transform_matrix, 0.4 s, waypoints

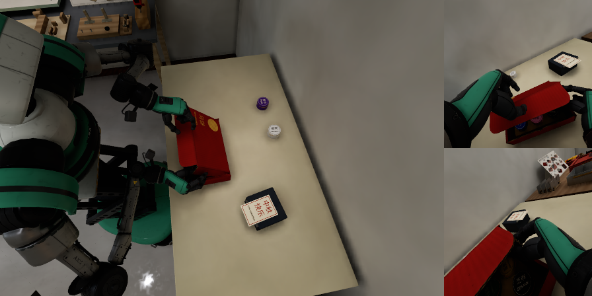R 438 -126 116, 87 31 -40, 36 -93 6, 0, tips 16 40 124, 25 54 126, 6 53 124, -10 43 56, -22 41 51. L 407 0 238, 19 -25 -95, -98 -1 -19, 22, tips 15 -21 124, 15 -73 125, 6 -43 74, -10 -41 66, -21 -39 59. Base. Camera 455 -387 854, 9 43 -90, 98 -19 1
right matrix: 0.351 0.357 0.866 0.438 0.195 -0.932 0.305 -0.126 0.916 0.062 -0.396 0.116; gripper: 0.000; thumb: 0.016 0.040 0.124; index: 0.025 0.054 0.126; middle: 0.006 0.053 0.124; ring: -0.010 0.043 0.056; little: -0.022 0.041 0.051
left matrix: -0.040 -0.981 0.190 0.407 -0.967 -0.010 -0.254 0.000 0.251 -0.194 -0.948 0.238; gripper: 0.022; thumb: 0.015 -0.021 0.124; index: 0.015 -0.073 0.125; middle: 0.006 -0.043 0.074; ring: -0.010 -0.041 0.066; little: -0.021 -0.039 0.059
base: 0.000 0.000 0.000

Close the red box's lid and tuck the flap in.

right matrix: 0.357 0.372 0.857 0.439 0.206 -0.926 0.316 -0.124 0.911 0.063 -0.408 0.113; thumb: 0.015 0.070 0.109; index: 0.018 0.032 0.115; middle: 0.005 0.044 0.120
left matrix: -0.044 -0.978 0.205 0.407 -0.967 -0.009 -0.254 0.002 0.250 -0.210 -0.945 0.200; thumb: 0.015 -0.022 0.124
